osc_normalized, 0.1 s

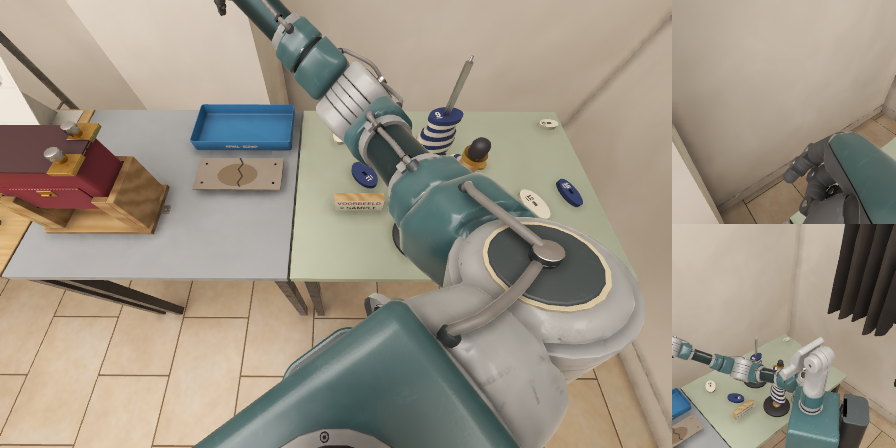R 767 -253 350, 56 8 -82, 4 -100 -7, 47, tips 15 5 124, 15 89 125, 6 44 74, -10 40 66, -21 39 60. Base. Head -34 63. Camera 107 -39 652, 37 -25 -89, -57 -82 0

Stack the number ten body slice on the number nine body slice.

[0.014, 0.056, -0.167, -0.022, 0.035, -0.021, 0.03, 0.000, 0.000, 0.000, 0.000, 0.000, 0.000, 0.000, 0.000, 0.000, 0.000, 0.000, 0.000, 0.000, 0.000, 0.000, 0.000, 0.000, 0.000, 0.000, 0.000]
